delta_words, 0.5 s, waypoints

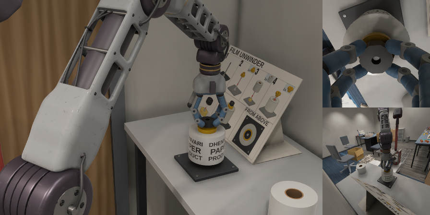R 136 534 1112, 0 100 0, 99 0 11, 23, tips 19 -20 145, 18 19 146, -18 20 146, -18 -19 146. Base. Camera 691, 0 41 91, 100 0 0

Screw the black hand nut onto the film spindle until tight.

R left 1 up 2 cw 33 close 15t499522490i500470485m500468484r500531485 B500500500
